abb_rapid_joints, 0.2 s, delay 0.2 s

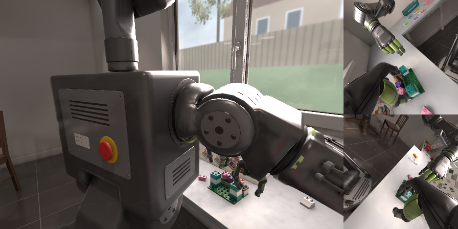R joints 7 63 -17 130 85 -70 -35, 308 -210 869, -1 0 -100, 22 97 0, 40, tips 15 19 124, 24 74 125, 6 74 125, -10 40 66, -22 39 59. L joints 75 18 -87 88 101 -60 -46, 409 -68 876, 0 0 -100, 32 95 0, 41, tips 15 -19 124, 24 -74 126, 6 -75 125, -10 -41 64, -22 -39 59. Torso joints 406. Base. Camera -236 -300 1234, 80 56 -22, 56 -82 -3
T_ROB_R: MoveAbsJ [7.0,63.4,-16.6,130.4,85.0,-70.1,-35.2], vmax, fine, tool0;
T_ROB_R: g_MoveTo 40.4;
T_ROB_R: Set_thumb [14.8,18.9,124.1];
T_ROB_R: Set_index [23.9,74.2,125.3];
T_ROB_R: Set_middle [6.2,74.4,125.0];
T_ROB_R: Set_ring [-9.7,40.3,66.0];
T_ROB_R: Set_little [-21.7,39.2,59.3];
T_ROB_L: MoveAbsJ [75.0,17.8,-86.6,88.3,101.4,-60.2,-46.0], vmax, fine, tool0;
T_ROB_L: g_MoveTo 40.8;
T_ROB_L: Set_thumb [14.8,-18.7,124.2];
T_ROB_L: Set_index [24.0,-74.0,125.6];
T_ROB_L: Set_middle [5.7,-74.9,125.1];
T_ROB_L: Set_ring [-9.7,-40.6,64.2];
T_ROB_L: Set_little [-21.7,-39.2,58.7];
Set_torso [405.6];
Set_base [0.0,0.0,0.0];

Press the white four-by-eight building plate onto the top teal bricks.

T_ROB_R: Set_thumb [14.7,19.2,124.1];
T_ROB_R: Set_middle [6.3,74.3,125.0];
T_ROB_R: Set_little [-21.5,39.2,59.4];
T_ROB_L: MoveAbsJ [75.0,18.0,-86.6,88.4,101.5,-60.3,-46.1], vmax, fine, tool0;
T_ROB_L: g_MoveTo 40.9;
T_ROB_L: Set_thumb [14.7,-18.7,124.3];
T_ROB_L: Set_index [24.0,-74.4,125.6];
T_ROB_L: Set_middle [5.7,-75.1,125.1];
T_ROB_L: Set_ring [-9.7,-40.6,65.0];
T_ROB_L: Set_little [-20.7,-39.2,59.5];
Set_base [0.1,0.0,0.0];
